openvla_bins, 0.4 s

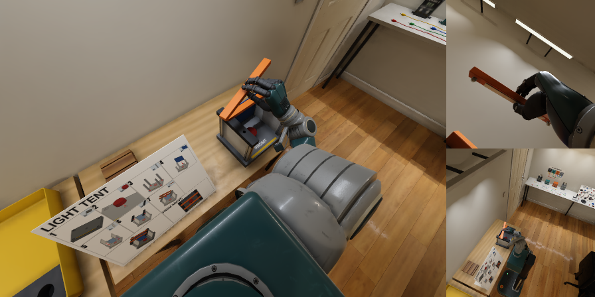R 76 -186 465, -78 -51 35, -20 -33 -92, 13, tips 15 31 124, 24 59 125, 6 59 125, -10 42 56, -22 41 51. Base. Head -37 62. Camera 660, 0 -46 -89

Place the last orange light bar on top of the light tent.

186 154 162 112 118 175 0 128 128 128 128 128 128 128 128 128 128 128 128 128 128 128 128 128 128 128 128
